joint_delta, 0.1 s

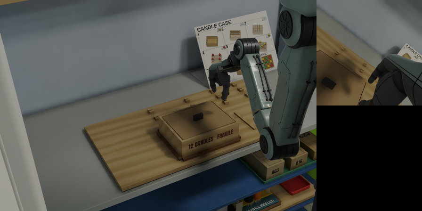R joints 31 3 124 9 -90 -11, 512 -201 1013, 1 0 -100, 96 -29 1, 30, tips 19 22 148, 19 90 150, 8 52 89, -13 48 79. Torso joints 754. Base. Camera -394 895 1860, 64 -55 -54, -68 -74 -5

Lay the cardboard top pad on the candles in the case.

R518512494509489480501t500499500i500500500m500500500r500500500 B500500500
